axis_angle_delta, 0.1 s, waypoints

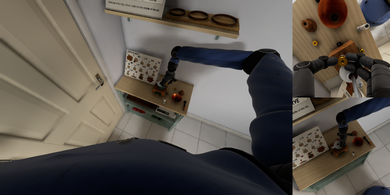R 775 -120 135, 0 1 -100, -61 79 1, 17, tips 0 -20 158, 15 21 160, -15 19 160. Base. Camera 127 3 930, 51 7 -86, 13 -99 0

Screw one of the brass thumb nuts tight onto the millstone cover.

position: 0.0 0.2 0.0; rotation: -0.01 0.00 1.00 31.3; gripper: 1.9; thumb: 0.0 0.0 -0.1; index: 0.0 0.1 -0.1; middle: 0.0 0.1 -0.1
base: 0.0 0.0 0.0
